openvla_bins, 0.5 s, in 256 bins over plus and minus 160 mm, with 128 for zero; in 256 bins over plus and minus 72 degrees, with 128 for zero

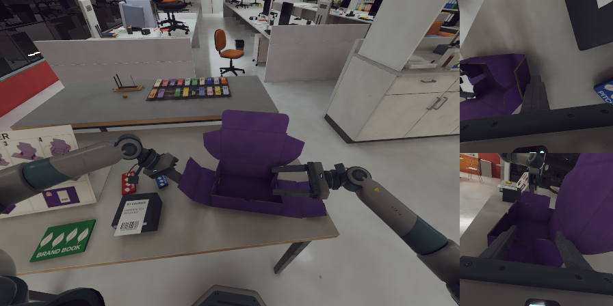R 171 103 634, -96 6 26, 13 -75 65, 88. L -160 129 671, 60 58 56, -79 31 53, 0. Base. Head 7 44. Camera 1382, 0 -71 -70

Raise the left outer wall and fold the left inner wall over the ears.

128 128 128 128 128 128 176 156 108 102 143 120 134 0 128 128 128 128 128
